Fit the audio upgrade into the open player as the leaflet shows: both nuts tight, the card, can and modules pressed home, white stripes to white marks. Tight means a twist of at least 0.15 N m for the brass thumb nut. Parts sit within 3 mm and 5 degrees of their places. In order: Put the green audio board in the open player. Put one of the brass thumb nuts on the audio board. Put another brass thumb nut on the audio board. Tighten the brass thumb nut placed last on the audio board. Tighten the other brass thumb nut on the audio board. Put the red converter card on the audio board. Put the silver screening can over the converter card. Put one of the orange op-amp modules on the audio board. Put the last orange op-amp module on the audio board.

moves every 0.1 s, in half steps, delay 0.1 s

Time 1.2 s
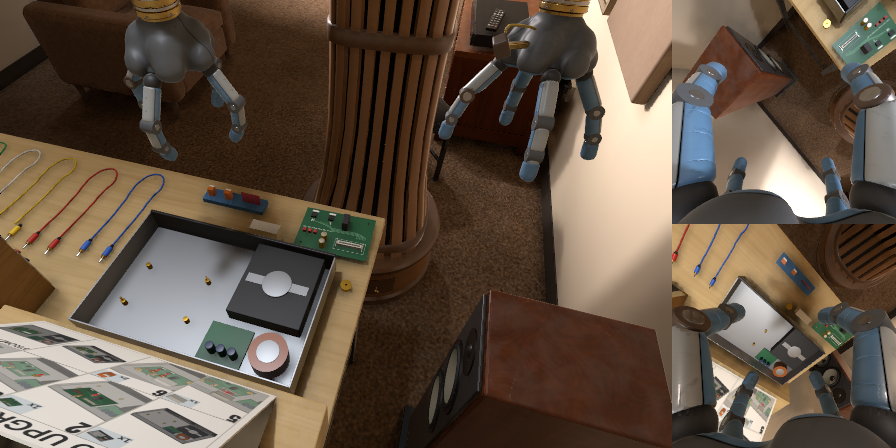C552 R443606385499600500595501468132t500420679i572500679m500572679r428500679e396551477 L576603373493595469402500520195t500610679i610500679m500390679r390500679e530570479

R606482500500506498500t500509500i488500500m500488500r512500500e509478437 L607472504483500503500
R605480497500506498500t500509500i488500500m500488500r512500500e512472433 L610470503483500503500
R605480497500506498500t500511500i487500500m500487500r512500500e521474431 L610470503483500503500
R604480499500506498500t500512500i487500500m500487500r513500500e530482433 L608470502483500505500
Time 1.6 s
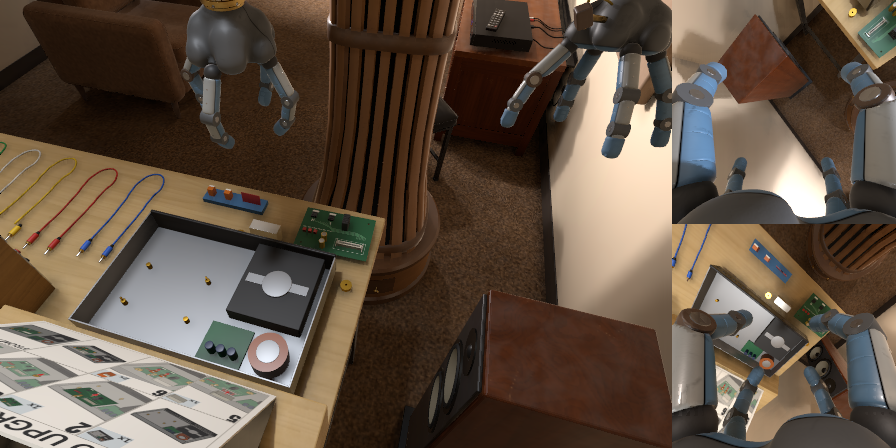C552 R466603385499600500593501463105t500432679i557500679m500557679r443500679e399546462 L599596372491590457402500520195t500610679i610500679m500390679r390500679e541575472

R602482499500506498500t500512500i487500500m500487500r513500500e529476428 L605470504483500505500
R600482499500506498500t500513500i487500500m500487500r513500500e537480432 L604472503483500503500
R590482498t500513499i487500499m500487499r513500499e544494446 L593476503485498503500
R573486501498504498500t500513499i487500499m500487499r513500499e538494455 L577478504487498503500
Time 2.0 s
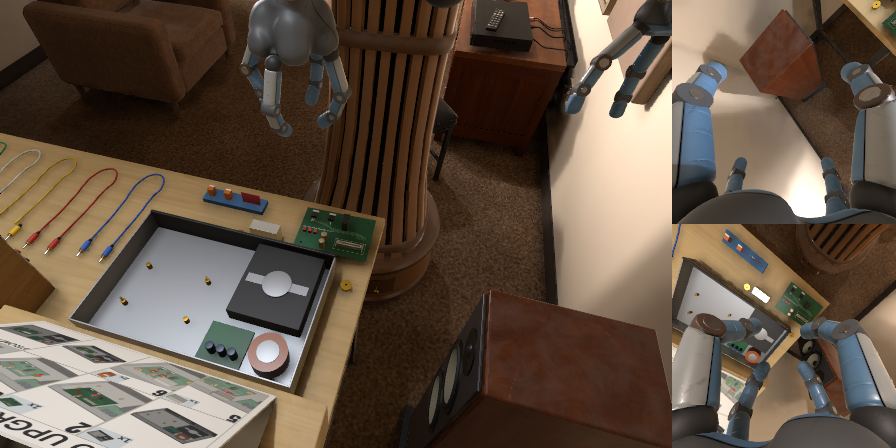C552 R488599384500600500591501459072t500449679i541500679m500541679r459500679e407543448 L621590372489584447402500520195t500610679i610500679m500390679r390500679e556580465

R547492502t500513500i494500500m500494500r506500500e520484465 L550484504491500502500
Rt500511500i496500500m500496500r505500500e508488483
R500498502t500505500r501500500 L500498502
Rt500506497i486500495m500486495r514500495
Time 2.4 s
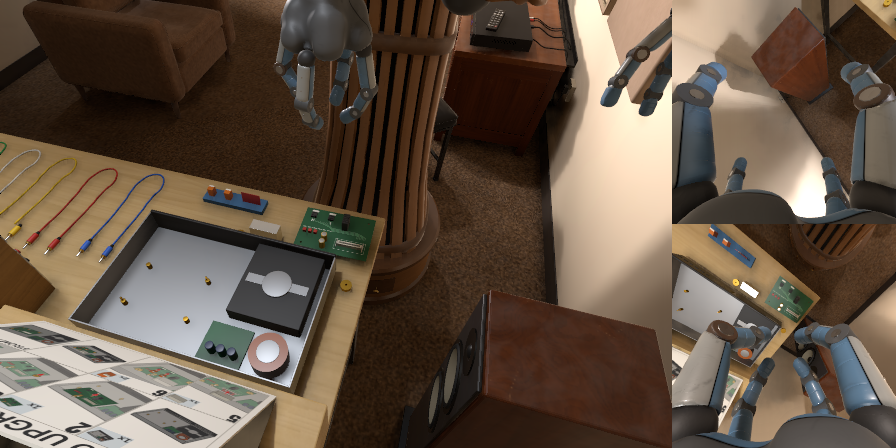C552 R494598384500600500591500458051t500463679i533500679m500533679r467500679e409541444 L628588372488582444402499520195t500610679i610500679m500390679r390500679e562581464

R497498504500500500500t500502500i499500500m500499500r501500500
Rt500503499i496500498m500496498r504500498
Rt500511496i486500493m500486493r514500493
Rt500502501i504500502m500504502r496500502 L504498503498500500500
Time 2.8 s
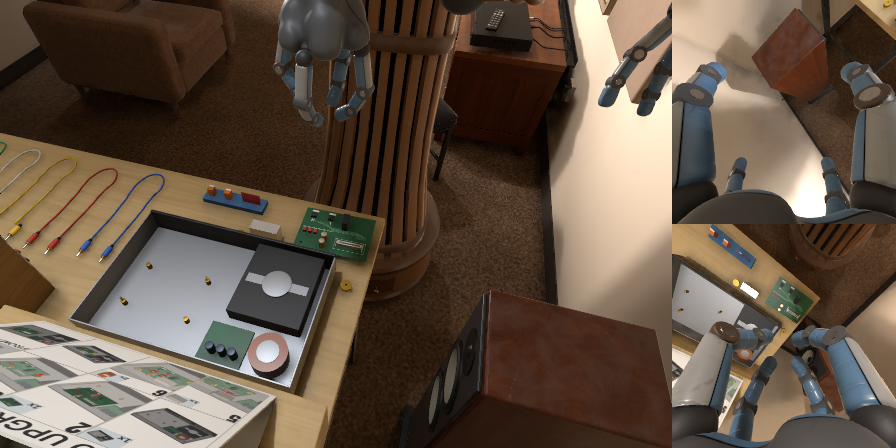C552 R494598384500600500591500458035t500469676i524500675m500524675r476500675e409541444 L627588372488582444402499520195t500610679i610500679m500390679r390500679e562581464

Rt500502499i498500499m500498499r503500499
Rt500496503i511500505m500511505r489500505 L499498504
hold
hold
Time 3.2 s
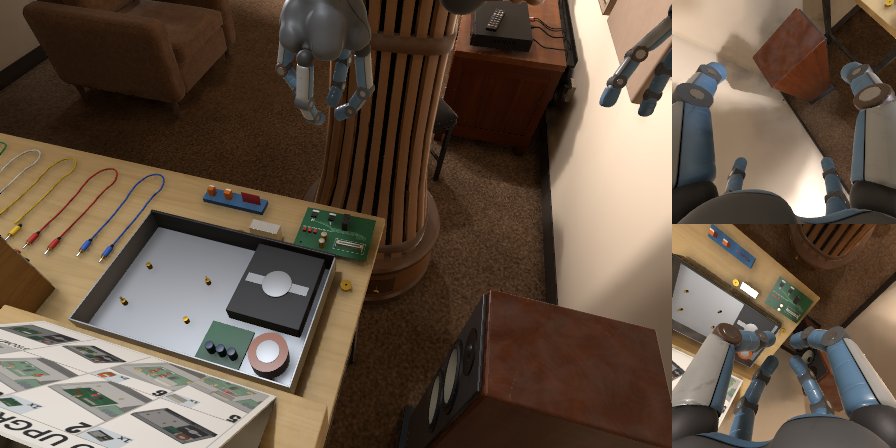C552 R494598384500600500591500458039t500469678i528500677m500528677r472500677e410541444 L628588372488582444402500520195t500610679i610500679m500390679r390500679e561581464

B500499501
Ri501500500m500501500r499500500 B500492504
B499481510
B499468517
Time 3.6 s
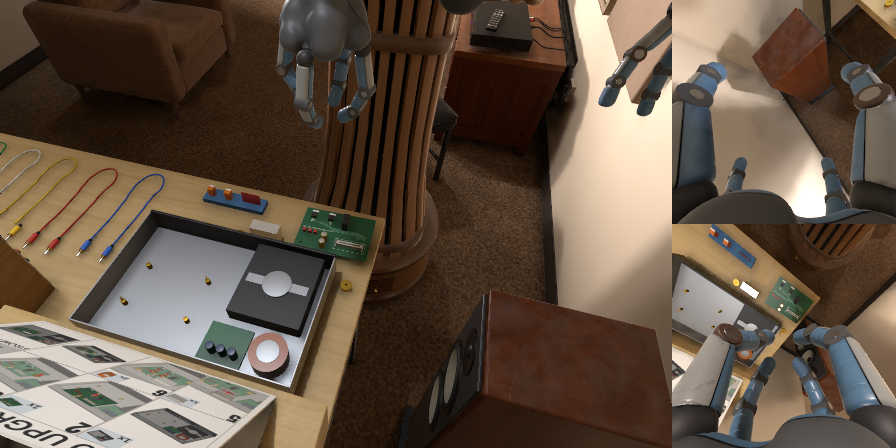C552 R493598384499600500591501459044t500468679i532500679m500532679r468500679e407541443 L627589374489582444402499519195t500610679i610500679m500390679r390500679e558581465

B499457523
B499449527
B498445529
B498443530
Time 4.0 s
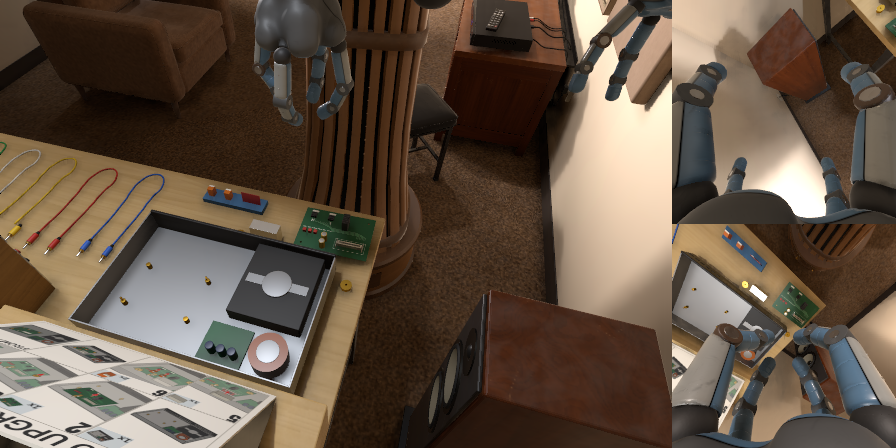C552 R481598386500600500594500466045t500468679i532500679m500532679r468500679e392541438 L616588387493582443401500511195t500610679i610500679m500390679r390500679e541581472

B499446529
B499451527
B499459523
B499469517
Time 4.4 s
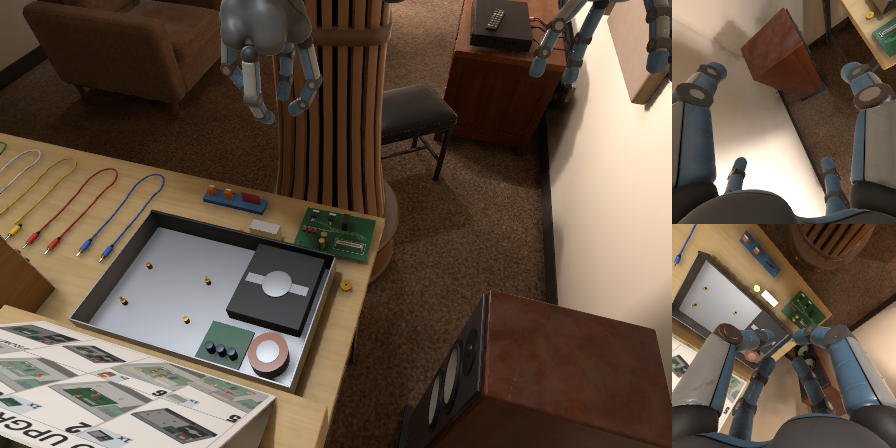C552 R471598387500600500597500474045t500468679i532500679m500532679r468500679e379541431 L605588399498582442400500503195t500610679i610500679m500390679r390500679e525581477

B500482510
L507502504 B500493503
hold
hold
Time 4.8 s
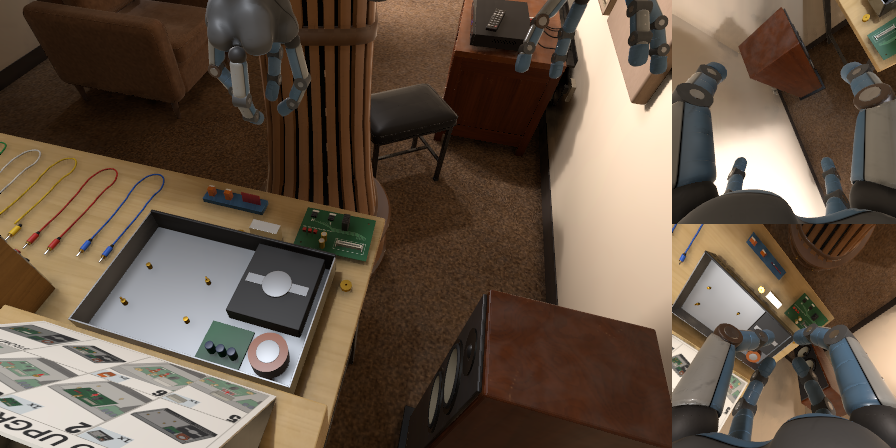C552 R469598387500600500597500476045t500468679i532500679m500532679r468500679e376541430 L603588401499582442400500501195t500610679i610500679m500390679r390500679e521581478

hold
hold
hold
hold
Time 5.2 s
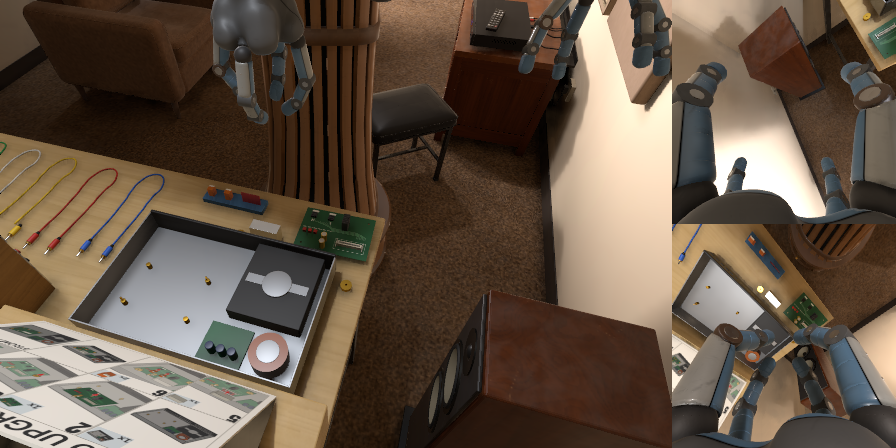C552 R470598387500600500597500476045t500468679i532500679m500532679r468500679e376541430 L603588401499582442400500501195t500610679i610500679m500390679r390500679e521581478

hold
hold
hold
R502500502
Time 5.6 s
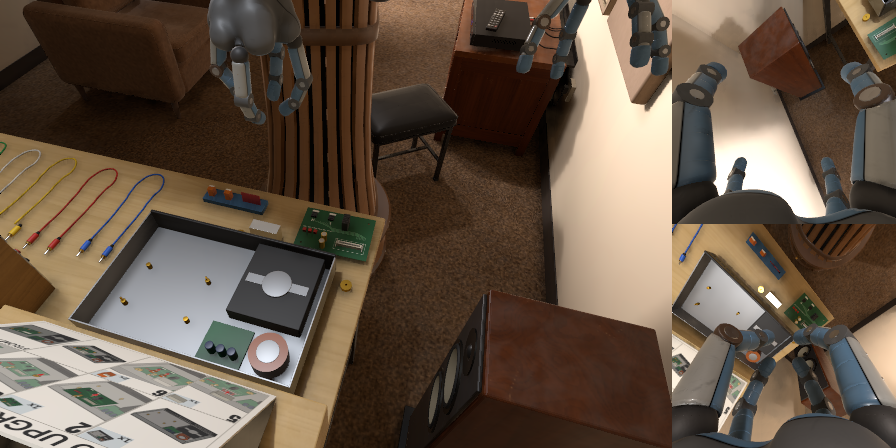C552 R469598387500600500597500476045t500468679i532500679m500532679r468500679e375541430 L603588401499582442400500501195t500610679i610500679m500390679r390500679e521581478

R500506502e502508498 L499506504e502508500
R499518504e502518498 L497518504e502520500
R499530504e500530498 L498530502e502532498
R498538502e500538498 L500538502e500538498
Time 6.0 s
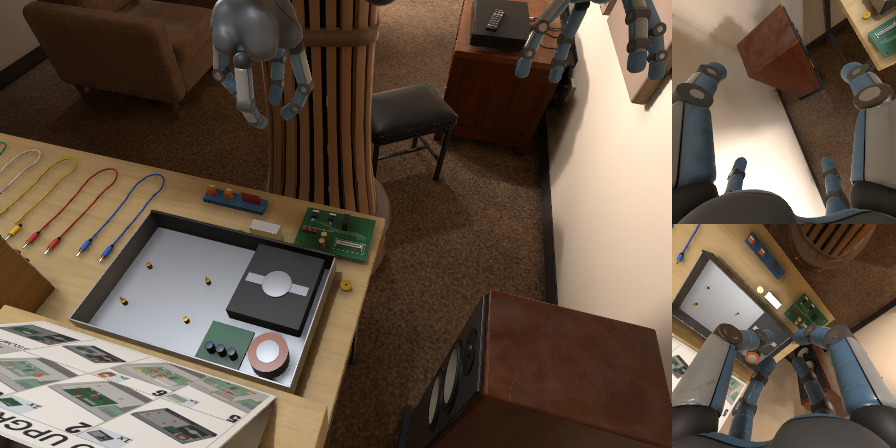C552 R470602387500600500597500476045t500468679i532500679m500532679r468500679e376545430 L603592401499582442400500501195t500610679i610500679m500390679r390500679e521585478

R498548502e502544500 L500548502e496540499
R500550502e502544502 L500550502e494540501
R502544502e502542500 L499544504e498540500
R500538502e502540498 L499540504e502542500
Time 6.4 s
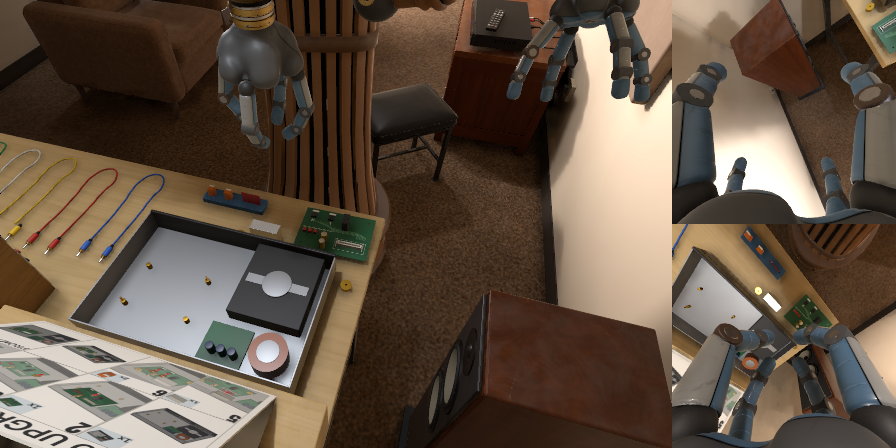C552 R469613387500600500597500476045t500468679i532500679m500532679r468500679e376554430 L603603401499582442400500501195t500610679i610500679m500390679r390500679e519594478

R499538504e502540498 L500540502e504542501
R499540504e500540498 L500540502e502542500
R500540502e502540498 L499540504e502542498
R500540502e502542498 L499540504e502542500
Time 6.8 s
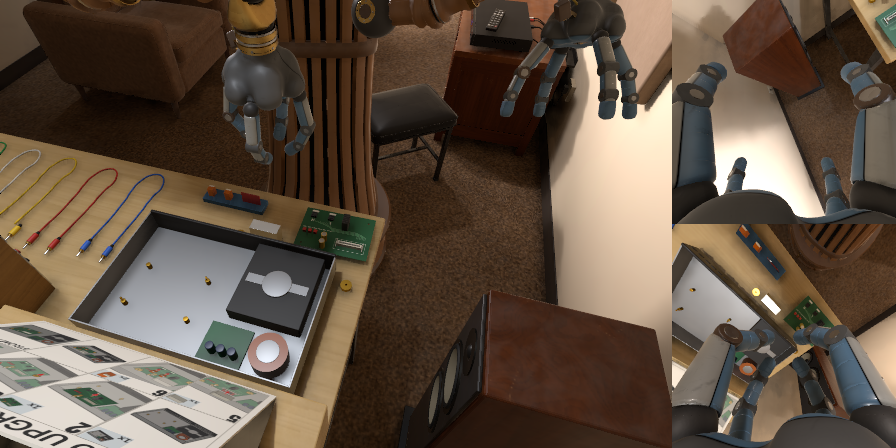C552 R469622387500600500597500476045t500468679i532500679m500532679r468500679e376563430 L603612401499582442400500501195t500610679i610500679m500390679r390500679e519603478

R500536502e502540498 L500536502e504542501
R500536502e500538498 L500536502e504542499
R500540502e500540498 L502540502e502542498
R500542502e502542498 L500542502e502542500
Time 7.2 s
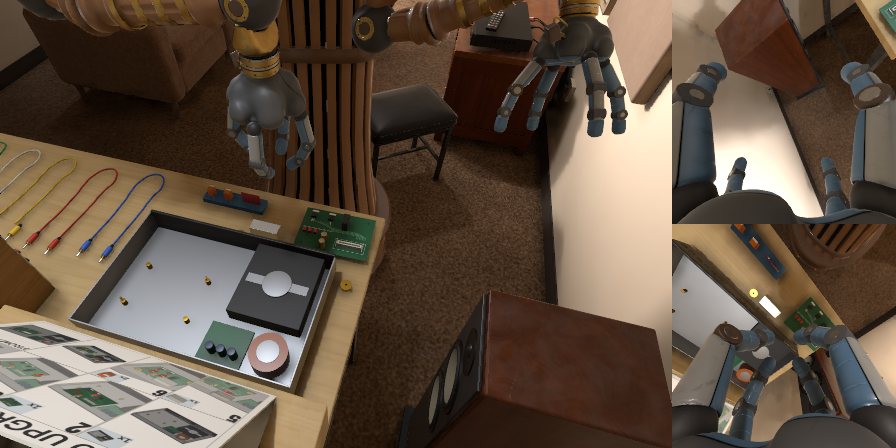C552 R469631387500600500597500476045t500468679i532500679m500532679r468500679e376572430 L603621401499582442400500501195t500610679i610500679m500390679r390500679e520612478

R500540502e502540498 L500540502e502542500
R499538504e502540498 L499538504e502542500
R499536504e500540498 L499538504e502542500
R500532502e501538496 L500532502e506542499
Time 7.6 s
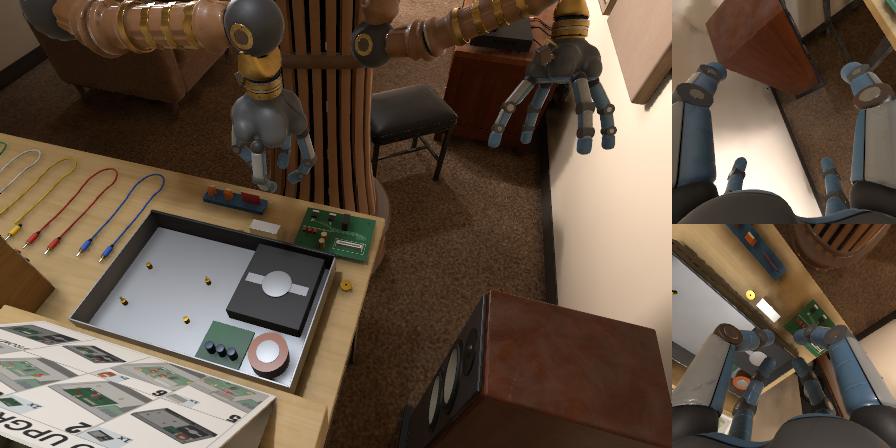C552 R469640387500600500597500476045t500468679i532500679m500532679r468500679e375581430 L603630401499582442400500501195t500610679i610500679m500390679r390500679e520621478

R500524502e501530494 L500522502e510538500
R502512502e503516496 L500512502e508522502
Le502506500
hold
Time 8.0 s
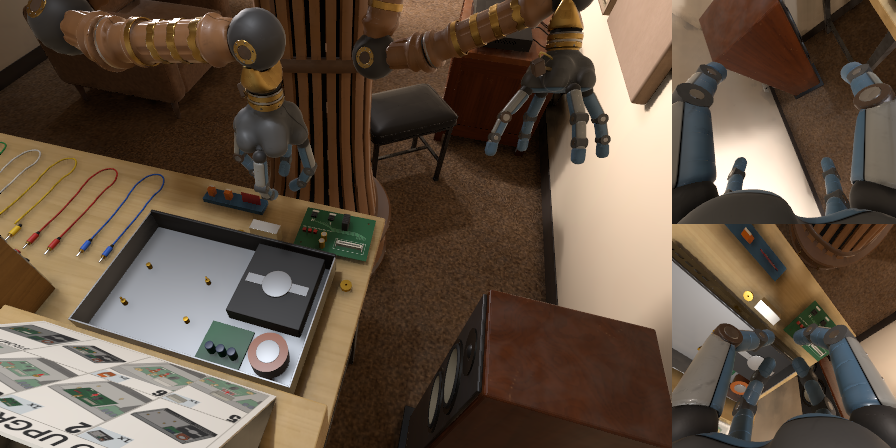C552 R470643387500600500597500476045t500468679i532500679m500532679r468500679e376586430 L603633401499582442400500501195t500610679i610500679m500390679r390500679e521626478

hold
hold
R522508505 L500500502
R545516509
R565524514
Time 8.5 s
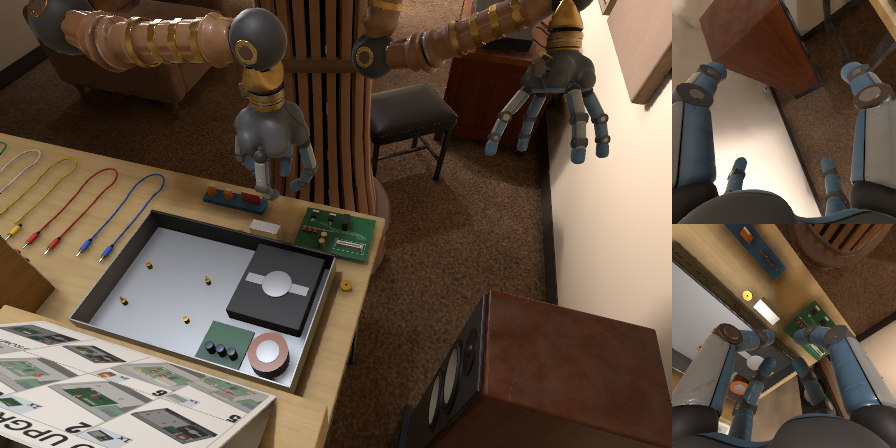C552 R473644387500600500597500476045t500468679i532500679m500532679r468500679e379587428 L603633401499582442400500501195t500610679i610500679m500390679r390500679e521626478

R577526514
R585530516
R585534516e569510482
R578546516e566510487
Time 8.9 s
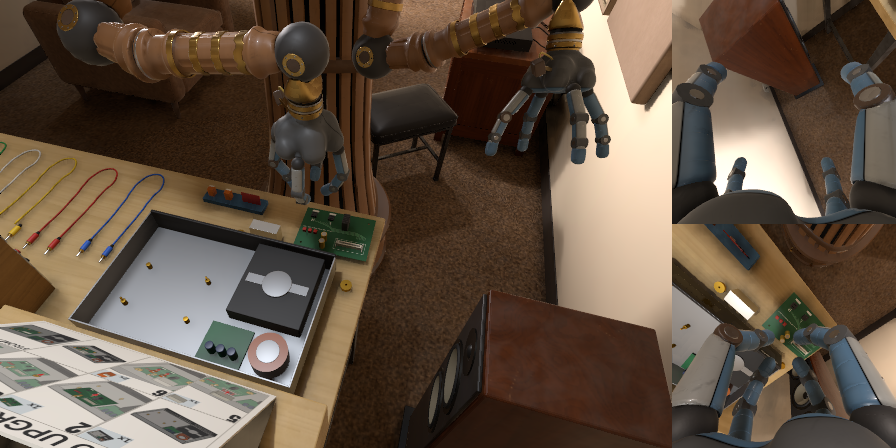C552 R490651390499600500597501476045t500468679i532500679m500532679r468500679e394589424 L603633401499582442400500501195t500610679i610500679m500390679r390500679e521626478

R569558514e558516496
R549568510e544520505
R529570508
R513562505
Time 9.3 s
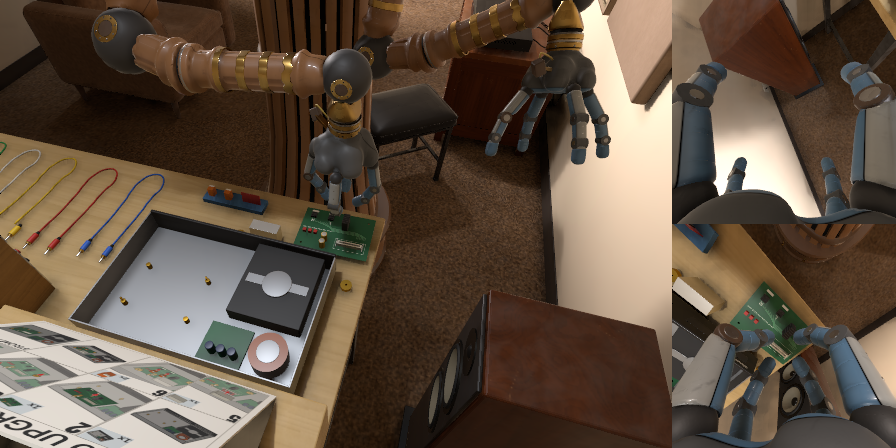C552 R503664392499600500597501476045t500468679i532500679m500532679r468500679e405593425 L603633401499582442400500501195t500610679i610500679m500390679r390500679e521626478

R504548503
R498526502
R496508501
hold
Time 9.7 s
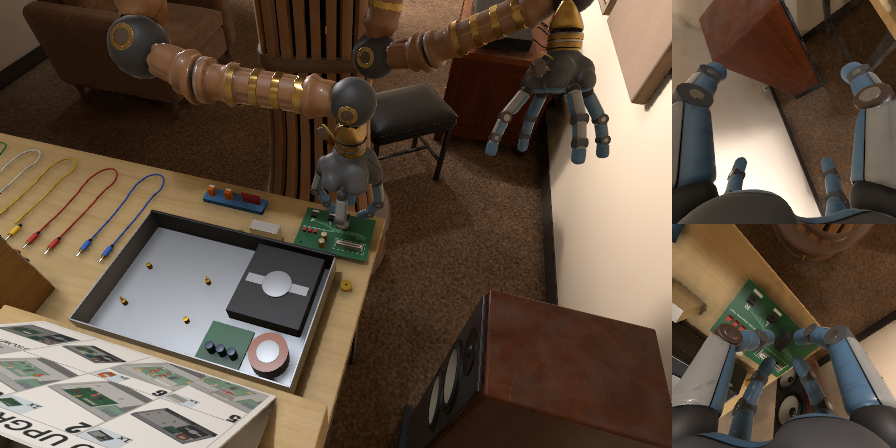C552 R504673393500600500597500476045t500468679i532500679m500532679r468500679e406596427 L603633401499582442400500501195t500610679i610500679m500390679r390500679e521626478

hold
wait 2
R497498504
hold
R497498504
